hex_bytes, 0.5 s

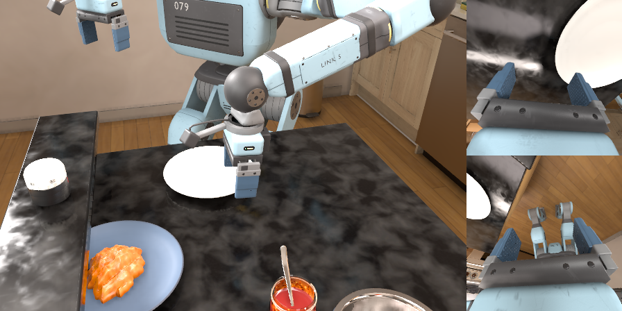R -298 291 956, 0 100 0, -85 0 53, 94. L 7 456 647, -7 100 -2, -20 1 98, 94. Camera 536, -1 54 84, 100 1 0

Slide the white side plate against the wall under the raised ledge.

800801800800800800000485C958927F87F684D000
